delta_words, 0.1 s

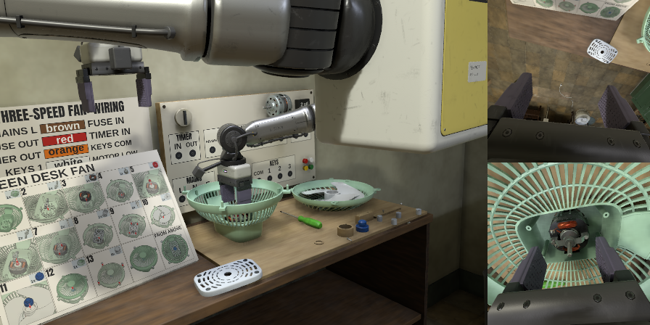R -41 324 1073, 0 100 0, -56 0 83, 70. L -231 29 748, 0 100 0, 78 0 62, 94. Base. Camera 431, -1 20 98, 100 6 0

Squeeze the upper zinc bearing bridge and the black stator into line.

R left 1 down 13 away 1 open 3 L right 0
